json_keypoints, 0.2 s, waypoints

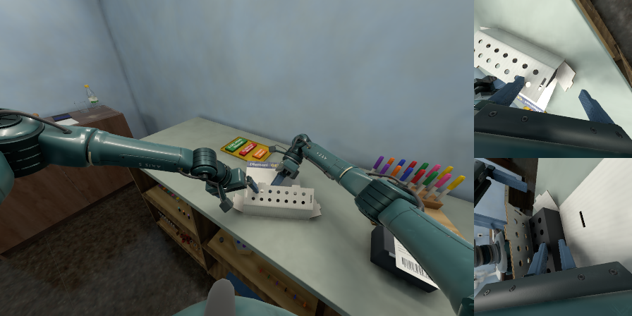R 514 -166 56, -46 61 -65, 75 -13 -65, 23. L 477 -42 89, 29 -44 -85, 17 90 -40, 108. Base. Head -4 36. Camera 115 -6 494, 81 -6 -58, -8 -100 0
{"right": {"points": [569.0, -239.2, 134.0, 498.0, -163.4, 70.2, 530.4, -169.2, 42.0]}, "left": {"points": [442.0, 9.9, 191.3, 487.9, 15.3, 63.4, 466.6, -100.0, 114.9]}, "base": [0.0, 0.0, 0.000], "head": [-0.078, 0.621]}

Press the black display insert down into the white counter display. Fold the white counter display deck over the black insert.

{"right": {"points": [565.9, -237.2, 122.9, 495.3, -162.8, 57.1, 527.0, -168.9, 29.8]}, "left": {"points": [457.9, 12.7, 169.7, 500.2, 12.3, 40.5, 480.4, -100.2, 97.5]}, "base": [0.1, 0.2, 0.000], "head": [-0.078, 0.620]}
